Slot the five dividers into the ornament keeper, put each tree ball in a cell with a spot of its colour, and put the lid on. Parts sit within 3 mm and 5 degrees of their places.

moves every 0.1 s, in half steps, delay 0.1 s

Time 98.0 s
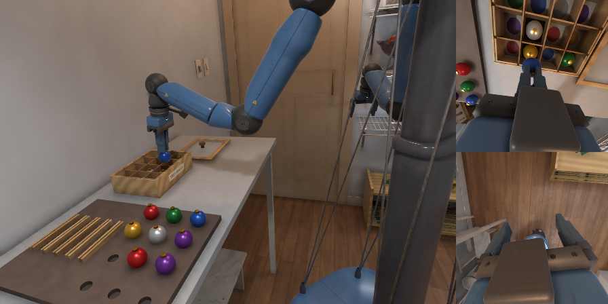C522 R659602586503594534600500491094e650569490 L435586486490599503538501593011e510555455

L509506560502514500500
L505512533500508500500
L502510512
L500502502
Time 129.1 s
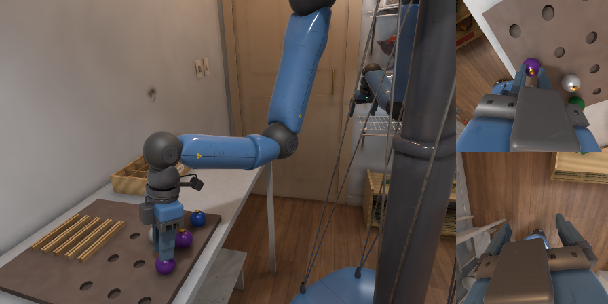C522 R659601586503594534600500491094e650569490 L455604368484598489443500582026e528563419

L500500500
L498500500500500500483
hold
hold
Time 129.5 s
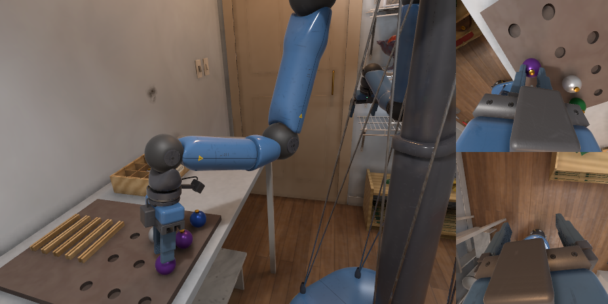C522 R659602586503594534600500491094e650569490 L455605368484598489443500582026e529563420

hold
hold
hold
hold
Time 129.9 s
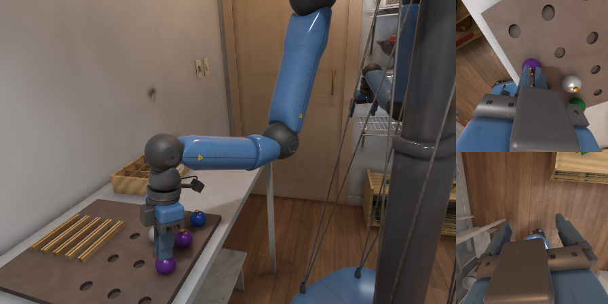C522 R659602586503594534600500491094e650569490 L455605368484598489443500582011e529563419

hold
L502484500
L502464502
L497438504
L494424511500502500500
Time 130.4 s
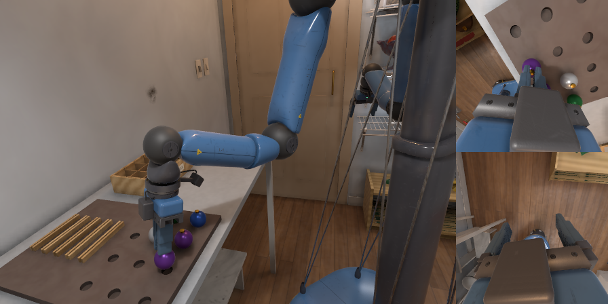C522 R659601586503594534600500491094e650569490 L455597368484598489443500582011e527563419

L486432538500508500500
L474450567500516500500
L465474584500520498500
L462492591500522498500
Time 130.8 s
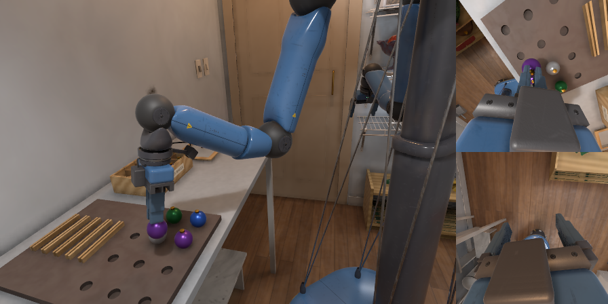C522 R659601586503594534600500491094e650569490 L450586381483598490452500588011e523562421

L461500593500522500500
L463502594502522500500
L463500594502522500500
L463500594500522500500
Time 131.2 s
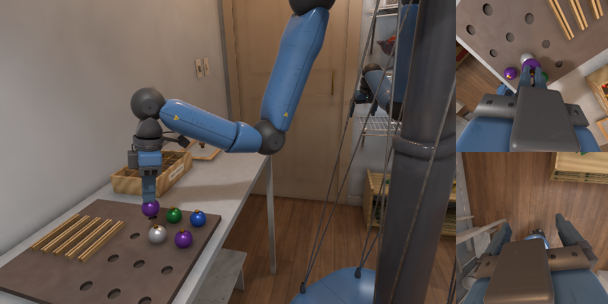C522 R659601586503594534600500491094e650569490 L441586402482598493467500594011e521562427

L461500593500522500500
L461500593502522500500
L461498593502522500500
L461498593500522500500
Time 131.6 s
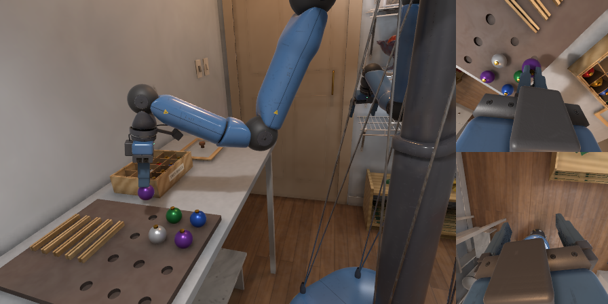C522 R659602586503594534600500491094e650569490 L433586420482598496482500598011e517561431

L462500591500522500500
L463500594502522500500
L463498594502522500500
L462498591500522500500
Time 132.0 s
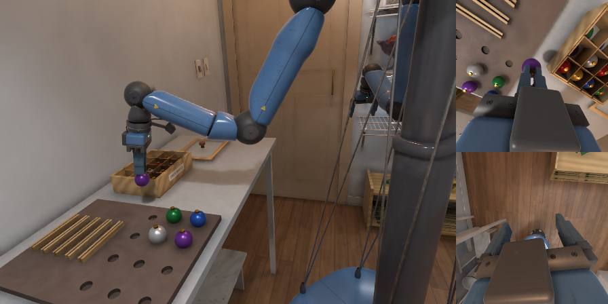C522 R659601586503594534600500491094e650569490 L425586441482598499498500600011e511558438

L461498593500522500500
L463498594502522502500
L466498588502522502500
L468500576500518500500
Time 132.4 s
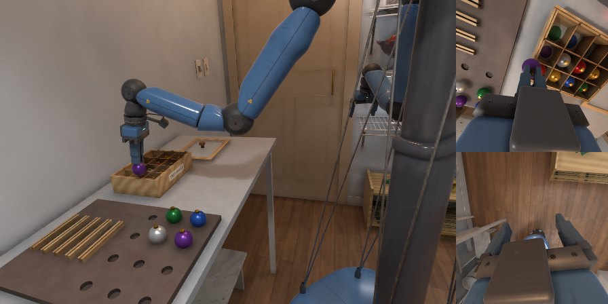C522 R659602587503594534600500491094e650569490 L415586464481598503517500598011e501551447

L477506555500512500500
L487512530502508500500
L496510512
L500502502
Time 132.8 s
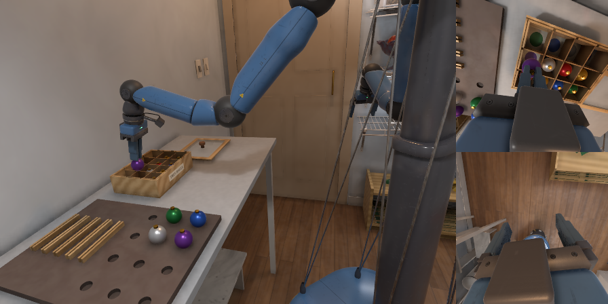C522 R659602587503594534600500491094e650569490 L411588472482598504524500597011e498548451

hold
hold
L498514498500500502500
L497532495499500504500
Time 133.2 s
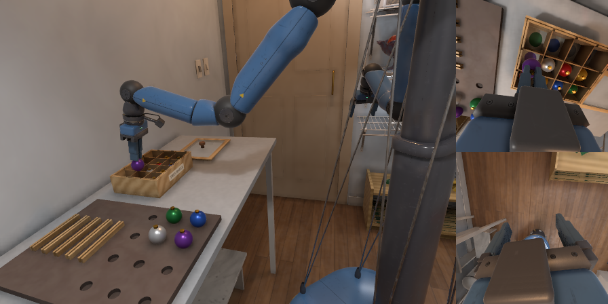C522 R659602586503594534600500491094e650569490 L411589472481598504524500597011e498549451

L499548496
L500554498
L502550498
L502542500
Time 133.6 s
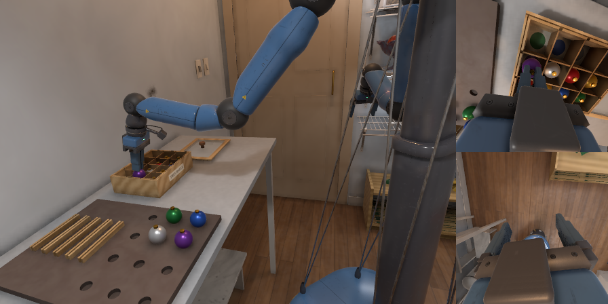C522 R659601586503594534600500491094e650569490 L411599471480598504524501597011e500550450

L500530500
L500518500500500500507
hold
hold
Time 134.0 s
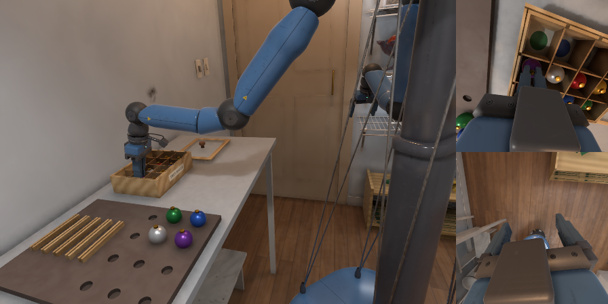C522 R659602586503594534600500491094e650569490 L411605471480598504524501597011e500550450

hold
hold
hold
L500484500
L503466496
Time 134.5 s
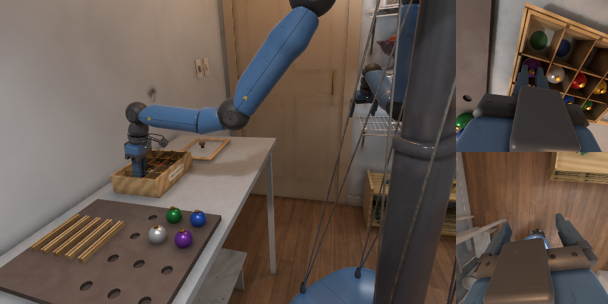C522 R659602586503594534600500491094e650569490 L411605471480598504524501597018e500550450

L507448483500496502500
L516444464500492502508
L528464437500486500500
L535488414502480500500
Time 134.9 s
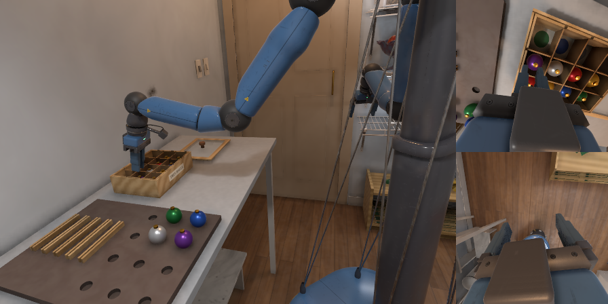C522 R659602587503594534600500491094e650569490 L414594466479598503520501598018e504553447

L539502407502478502500
L540504407500480502500
L540502407500480502500
L538502409500478502500
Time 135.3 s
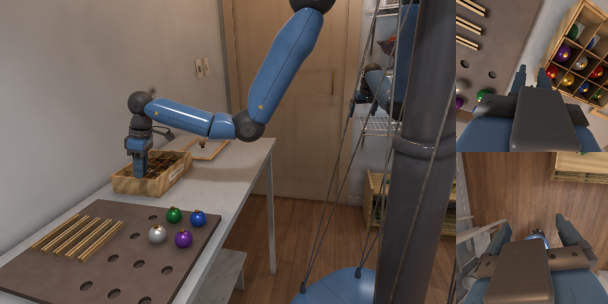C522 R659601586503594534600500491094e650569490 L423594445477597501504500600026e514560439

L538502409500478502500
L538502409498478502500
L540504407498480502500
L540504407500480502500
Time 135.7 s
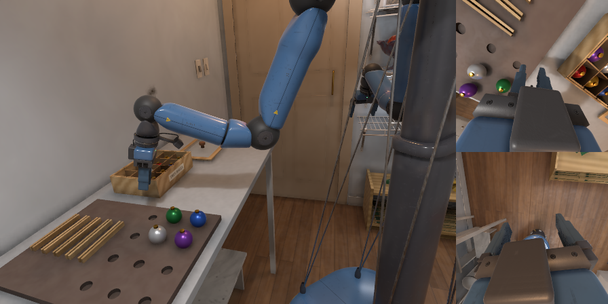C522 R659602586503594534600500491094e650569490 L432594425476597497487500599026e522563434

L539502407500478502500
L538502409498478502500
L537502415498480502500
L532502424500482502500
